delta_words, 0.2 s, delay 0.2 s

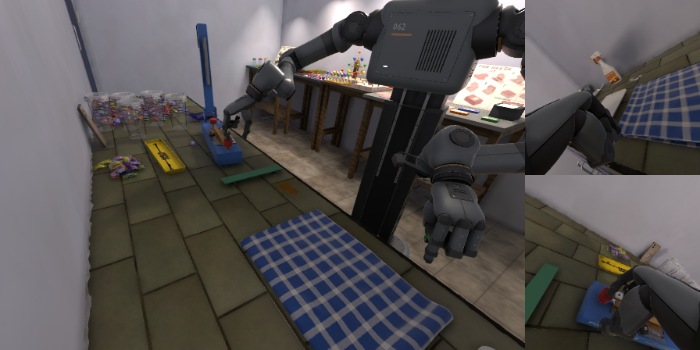R -79 295 782, -2 100 -2, -99 -3 -16, 25, tips 17 18 124, 26 74 124, 6 44 75, -13 40 67. L 319 323 294, -11 94 -32, 31 34 89, 0, tips 24 -44 81, 24 -47 124, 6 -44 75, -13 -41 67. Base. Camera 395, 2 50 87, 100 -4 0

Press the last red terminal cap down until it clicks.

R right 1 up 6 away 1 tipaway 1 tipright 2 open 2t500500500i500504501m500500500r500500499 L left 2 down 1 near 1 tipaway 0t500500500i500501500m500500501r500500500 B500500501
